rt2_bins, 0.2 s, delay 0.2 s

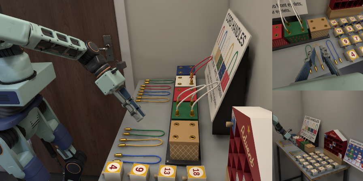R 544 -96 113, 61 -22 -76, -8 -97 22, 20. Base. Camera 726 -816 584, -22 86 -45, 98 19 -11

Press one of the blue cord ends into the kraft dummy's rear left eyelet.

0 113 107 119 142 169 132 217 128 128 128
